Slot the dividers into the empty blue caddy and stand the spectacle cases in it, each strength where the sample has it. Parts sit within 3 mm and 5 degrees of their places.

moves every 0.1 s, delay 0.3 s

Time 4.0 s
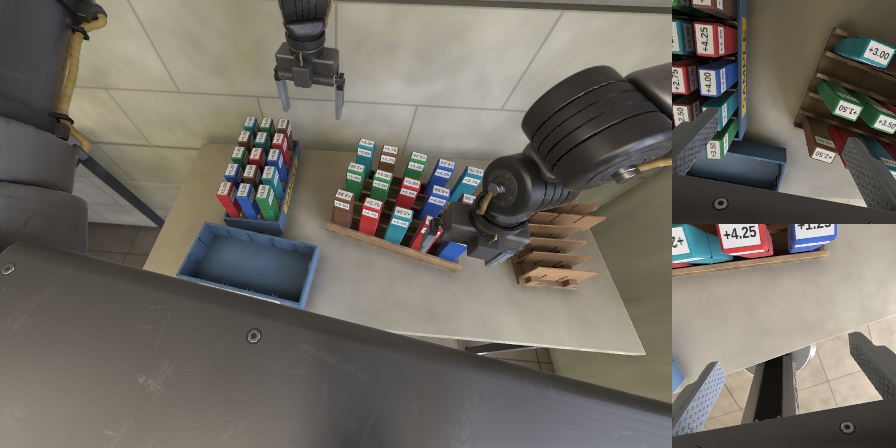C562 R556617297500600500597500476110e613528300 L487600376500600500597500476110e438515341 E514561

hold
R500498500 L500498500
R500492500e500492500 L500492500e500492500
R500484500e500484500 L500483500e500483500
R500476499e500477500 L500476499e500477500
R500473499e501474498 L500473499e500475499
R500475499e500476499 L500475499e500477499
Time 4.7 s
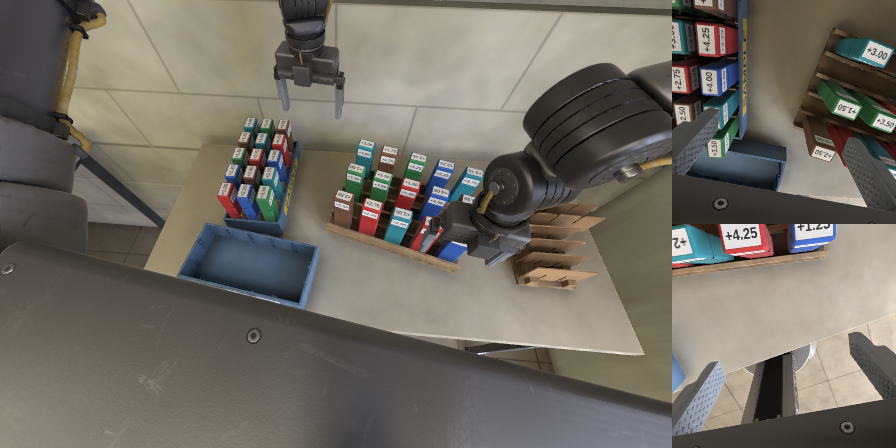C562 R556617297500600500597500476110e613529299 L487599376500600500597500476110e438516340 E514561

R500478500e500478500 L500478500e500479500
R500479500e500479500 L500479500e500479500
R500480501e500480500 L500480500e500479500
R500480500e500480500 L500480500e500480500
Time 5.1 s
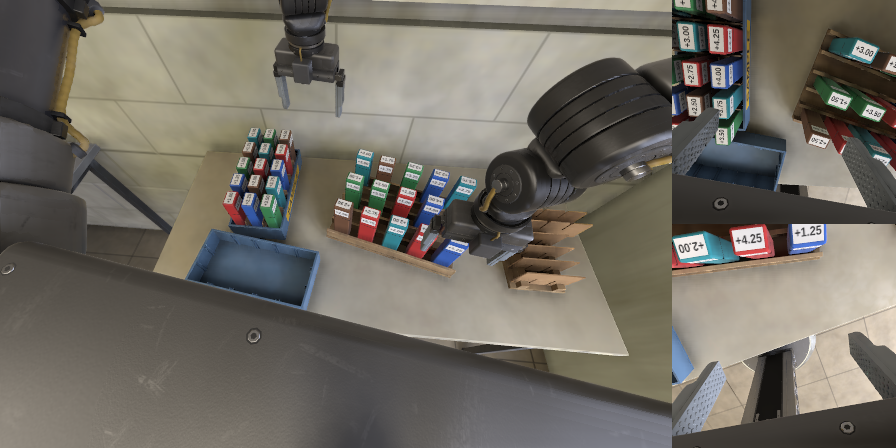C562 R556616297500600500597500476110e613527299 L487598376500600500597500476110e438514341 E514561

R500480499e500480500 L500481500e500480500
R500484499e499484502 L500484499e500482501
R500492500e499491502 L500491499e499489502
hold
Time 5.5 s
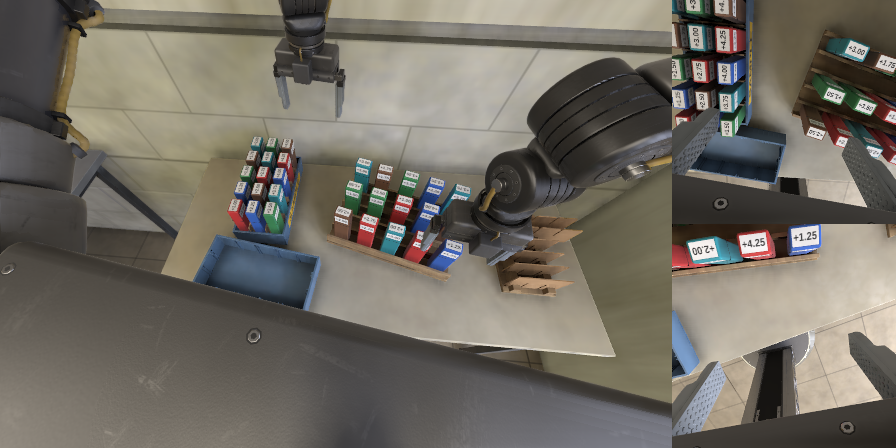C562 R556616297500600500597500476110e613527299 L487598376500600500597500476110e439514340 E514561

hold
hold
hold
hold
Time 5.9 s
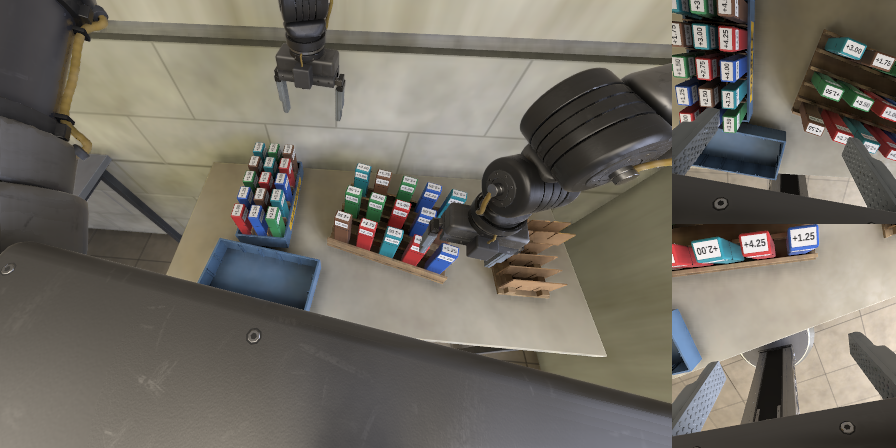C562 R556618297500600500597500476110e613528300 L487600376500600500597500476110e438515341 E514561

B497500494
B492500479
B485501461
R502499496 L503498497 B480501447
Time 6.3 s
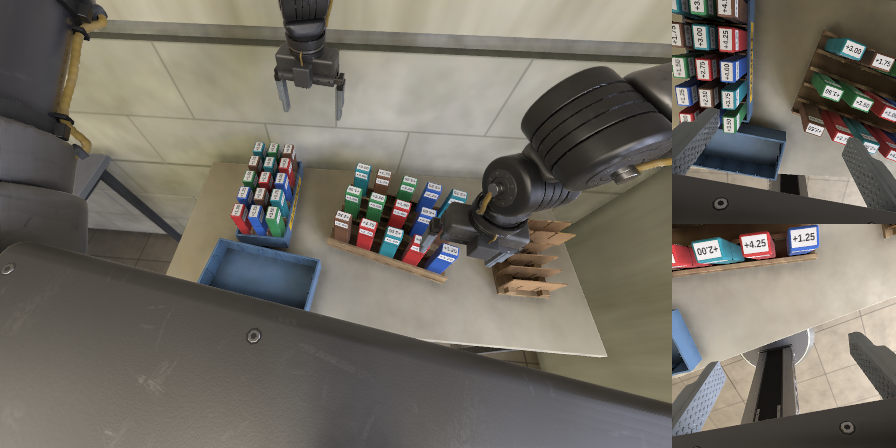C562 R556618296500600500597500476110e613528300 L487600376500600500597500476110e438515340 E514561

B477501440
L503498496 B476501437
R500499499 B477501442
B482501455
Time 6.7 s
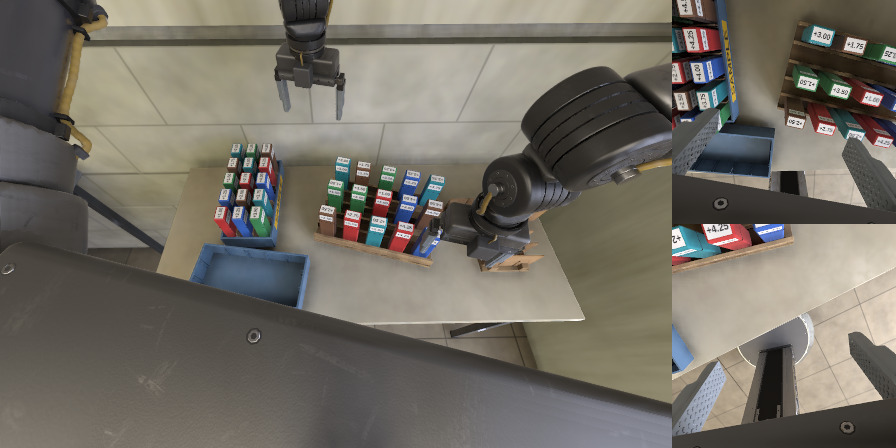C562 R556618296500600500597500476110e613528299 L487600376500600500597500476110e438515340 E514561

L496501503 B488500470
R497500503 L496501503
B499500504
L498502503 B500500515
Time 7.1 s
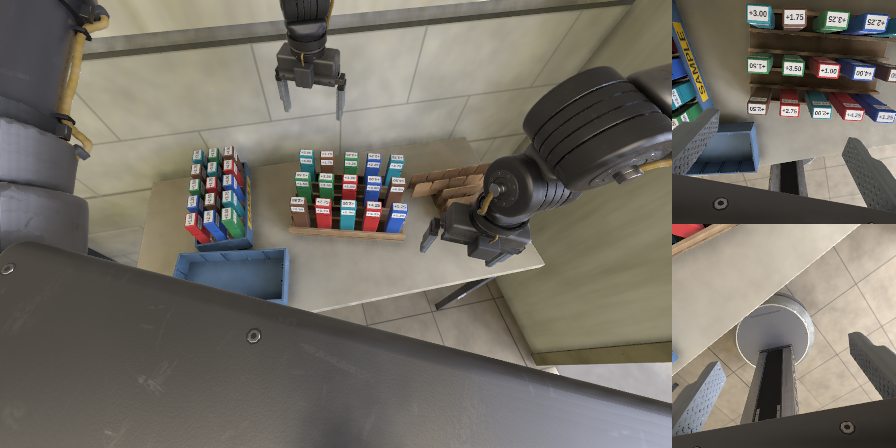C561 R556617297499600500597501476110e613528301 L488600376500600500597500476110e438515342 E514561

R499500501 B500500524
R498499499 L498499499 B500500534
B500500543
L497499499 B500500551
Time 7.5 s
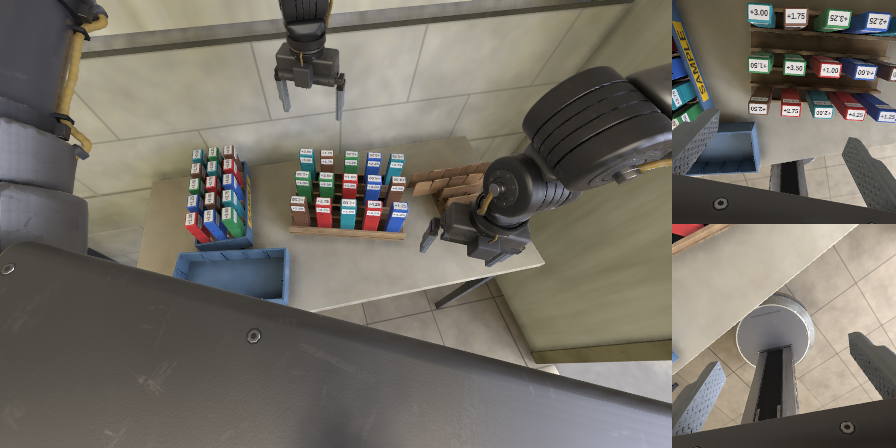C562 R556618296499600500597501476110e613528299 L487600376500600500597500476110e438515340 E514561

B500500559
B500500565
R499500501 B500500570
B500500573
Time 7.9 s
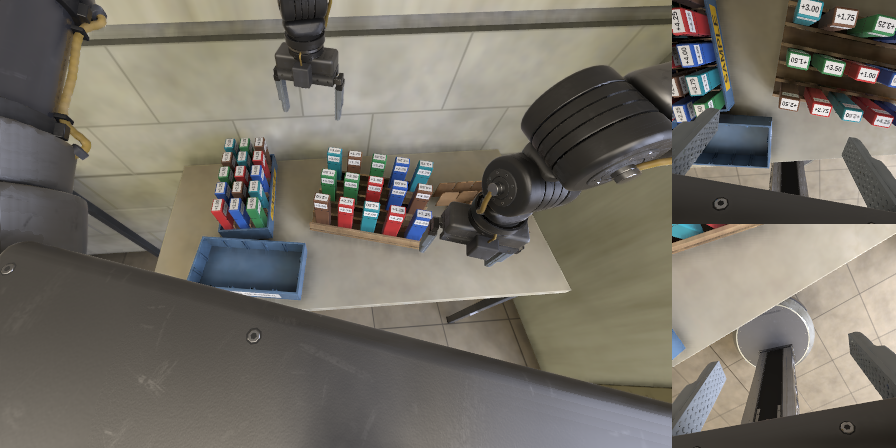C562 R556617297499600500597501476110e613528300 L487600376500600500597500476110e438515341 E514561

L499499498 B500500578
B500500580
B500500578
B500500578
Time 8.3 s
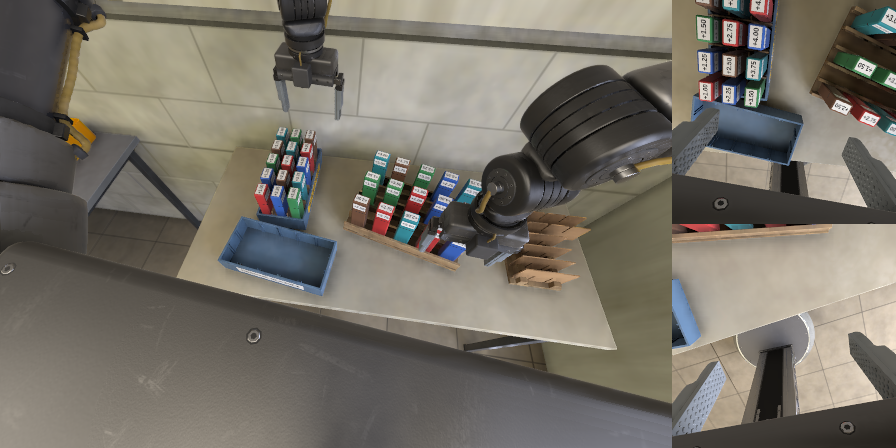C562 R556617297499600500597500476110e613528300 L487600376500600500597500476110e438515341 E514561

B500500576
B500500573
B500500569
B500500563
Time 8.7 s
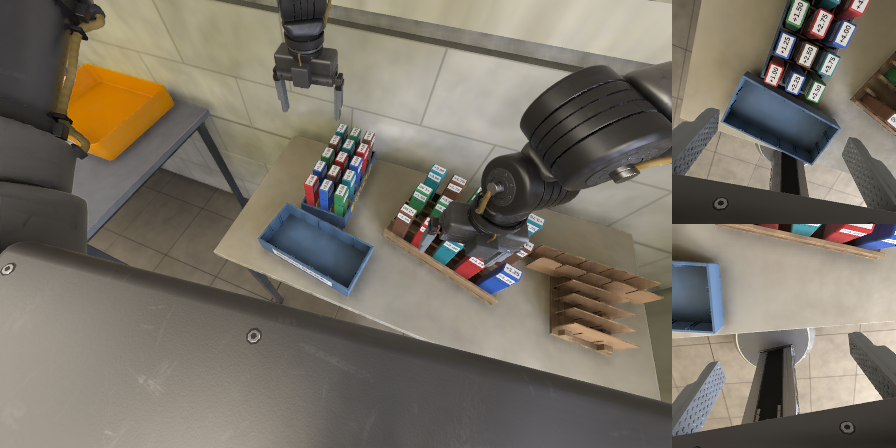C562 R556617297500600500597500476110e613528299 L487600376500600500597500476110e438515340 E514561

B500500556
L501500500 B500500548
B500500541
B500500531
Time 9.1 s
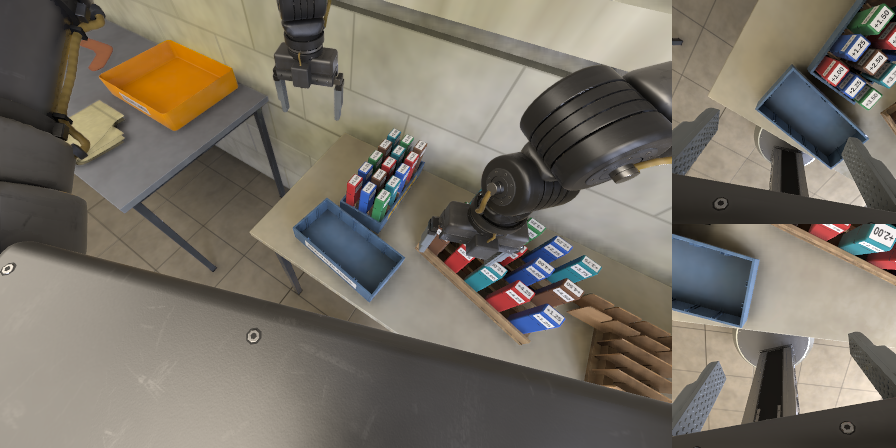C562 R556617297500600500597500476110e613528300 L487600376500600500597500476110e438515341 E514561

R501500499 L502499499 B500500521
B500500512
R502500499
R502500499 L502500500
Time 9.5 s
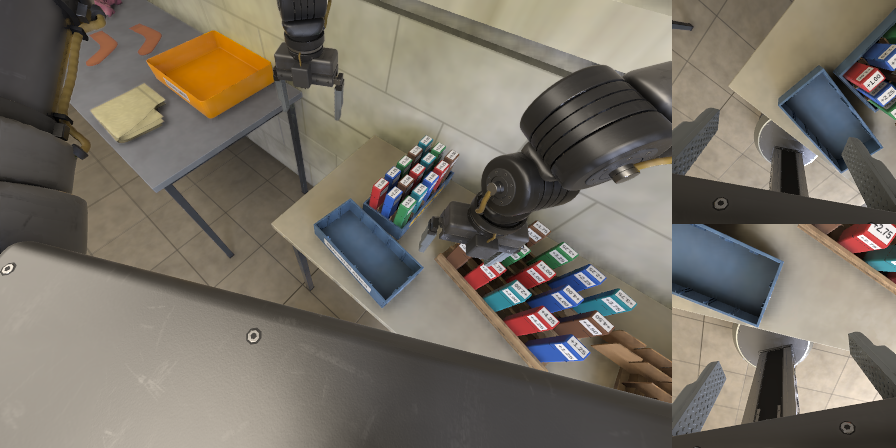C562 R556617297500600500597500476110e614528299 L487600376500600500597500476110e439515341 E514561

hold
hold
hold
hold
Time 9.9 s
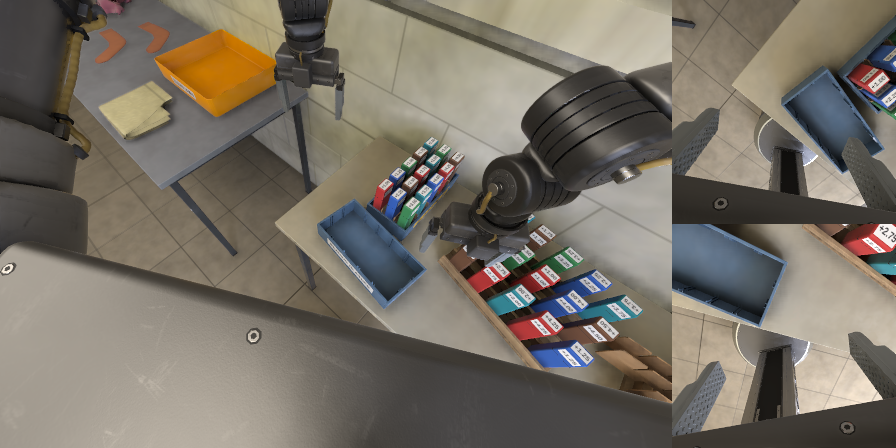C562 R556617297500600500597500476110e613528300 L487600376500600500597500476110e438515341 E514561

E494500
E472498
E440496
E406494
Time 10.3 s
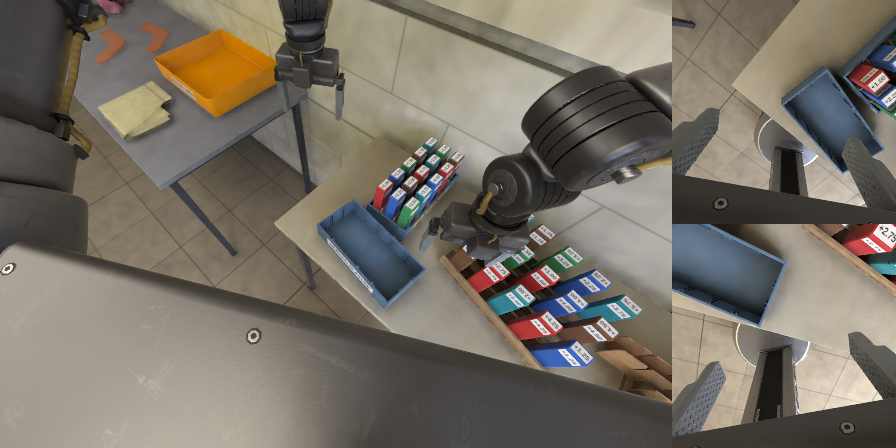C562 R556617297500600500597500476110e613528300 L487600376500600500597500477110e438515340 E513561

E383492
E373491
E380492
E402493
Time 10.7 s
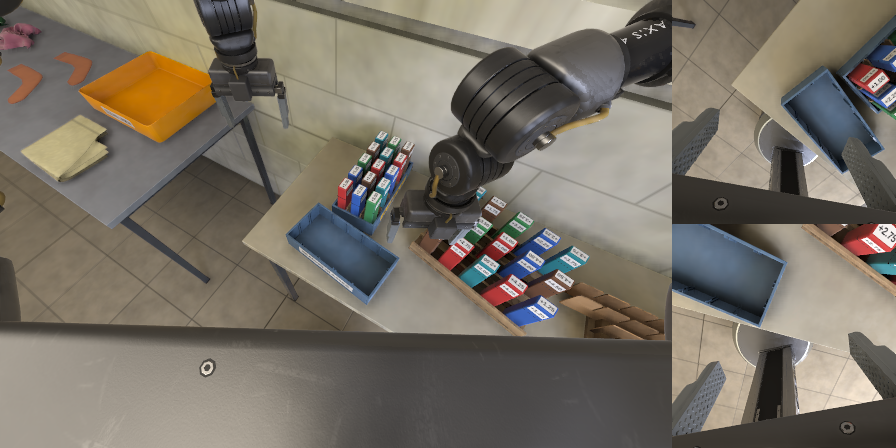C560 R531618312500600500599500510110e584528334 L439600363500600500599500510110e405516313 E494559

E437496
hold
hold
hold
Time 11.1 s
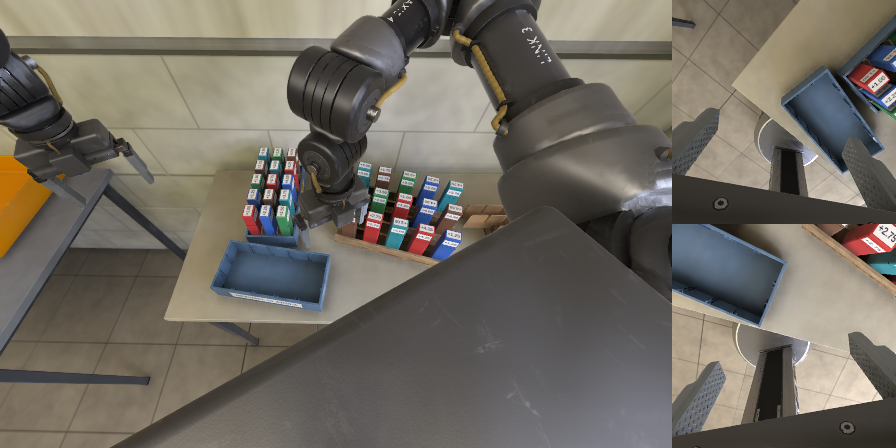C558 R493618317500600500585500553110e530529360 L388601323500600500585500553110e379516263 E468557

hold
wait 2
R510500506500502500460e512494502 L499500489
R519501512500505500460e524488503 L498500478
R525501515500510500460e531485503 L497499471
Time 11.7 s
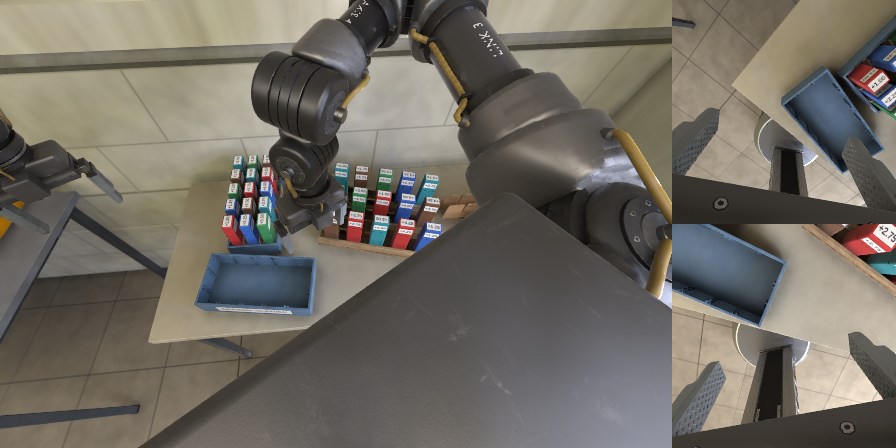C558 R489618316500600500583500556110e525529361 L384601318500600500582500557110e378516258 E465557

R526501515500516500460e533486502 L498499469
R527502516500519500460e530473496 L497499468
R527503516500523500460e520454484 L496500466
R526502517500528500466e512448478 L495500462
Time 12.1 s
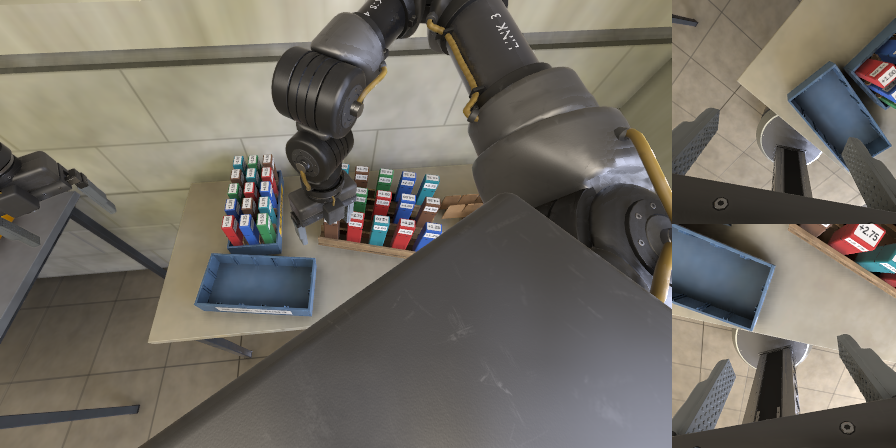C558 R497619322500600500588500547077e537524362 L383601309500600500582500557110e371515248 E465557

R526502517500532500500e512460481 L494500457
R528503517500535500500e524484493 L494499453
R532506518500539500500e543509505 L495500449e488492455
R535508519500541500500e559528512 L496500450e490492453
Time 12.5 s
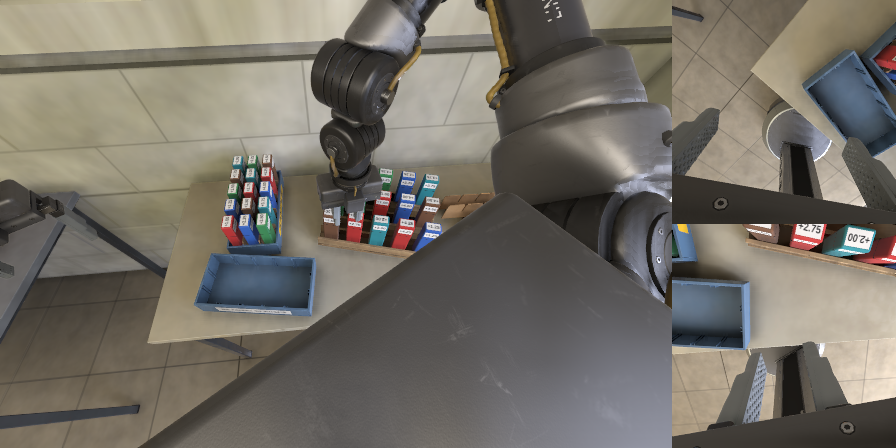C558 R508620329499600500599501512022e544505355 L382601293500600500582500557110e363515234 E465557

R536508520500540500500e565540511 L497499454e491498456
R536508520500540499500e566545506 L498499464
R534508519500541499500e562547499 L497500475
R533509518500541499500e558545493 L497501487
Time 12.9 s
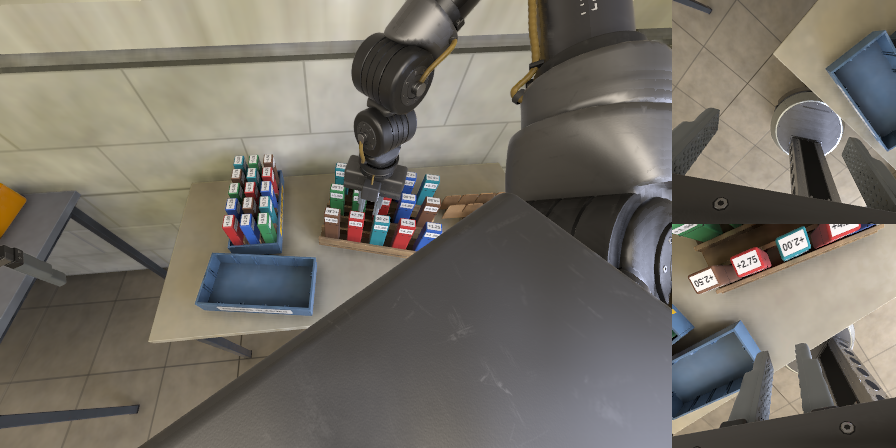C558 R523623338499600500586501450021e567515358 L379601270500600501582500557110e358513215 E465557

R533509518501541499500e552535488
R534510519501540500500e544524483
R535510518501540500500
R535510517500540499500 L501499500
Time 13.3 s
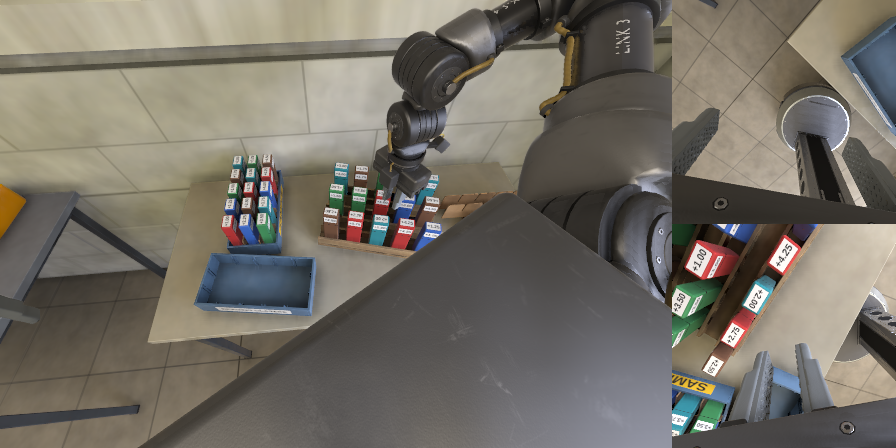C558 R536626344500600499549500413021e593532356 L378601263500600501582500557110e357514209 E465557

R534511516500541499500
R533511516501541500500
R534511516501541500500
R535511516500540500500
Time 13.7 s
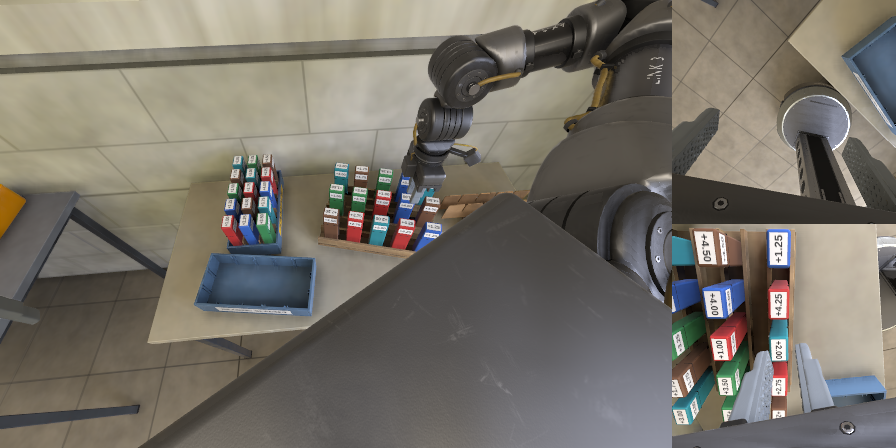C558 R551630352500600499491499400021e609541347 L378601263500600500582500557110e357513209 E465557

R535512516500540499500
R535513516500541499500
R534513515501540499500
R535513515501540500500
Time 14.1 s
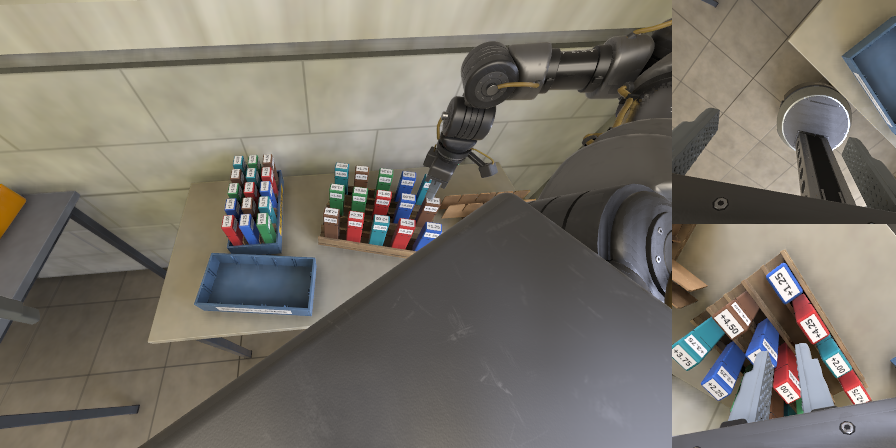C558 R566635359499600500435499424021e620550337 L378601263500600500582500557110e357513209 E465557

R535513514501540500500e513508485
R535514514500541500500e510503488
R535515514500540499500e507500492
R535515514500540499500e506502493
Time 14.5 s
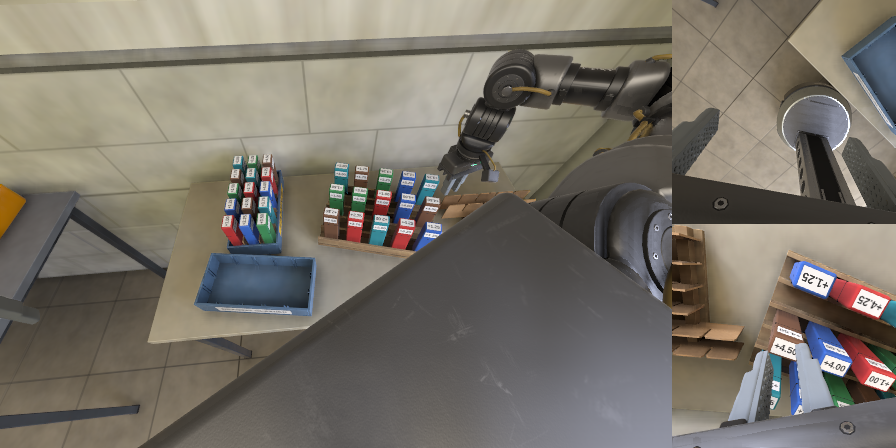C558 R583642366500600500402500481021e627556329 L378601263500600500582500557110e357514209 E465557

R535515514501540499500e505502494
R536516513501541499500
R536516513501541500500
R536517513500540500500
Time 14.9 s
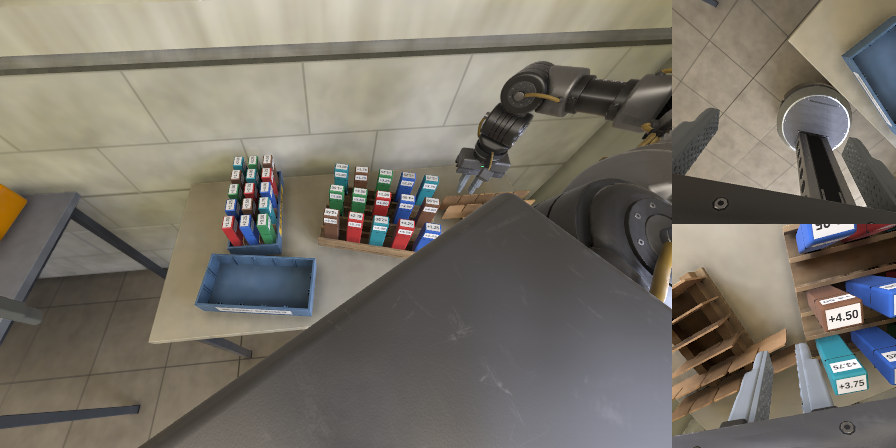C558 R596648371500600499406500533021e629556326 L378601263500600500582500557110e357514209 E465557

R537519512500540500500
R539522513500540499500
R541525514501538499500
R542528514501529499500
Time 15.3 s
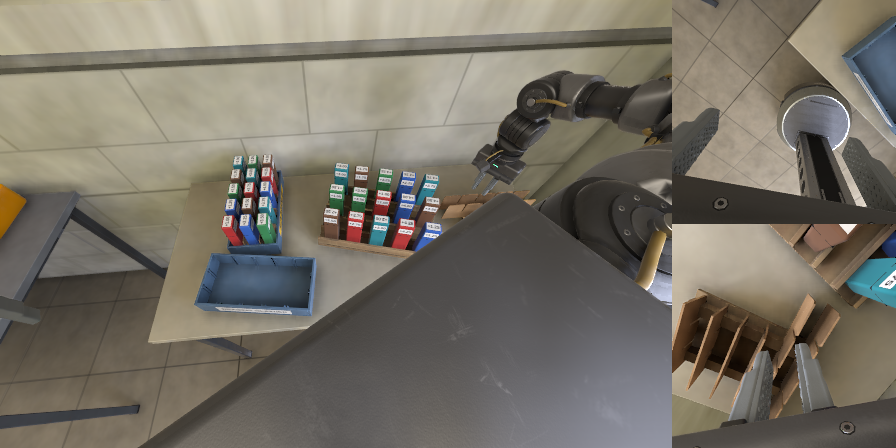C558 R614656377499600499448500585021e628556327 L378601263500600500582500557110e357514209 E465557

R538530512501518500500e481512522
R526526508501509500500e485515516
R514521503e490514509
R505511501e495507504
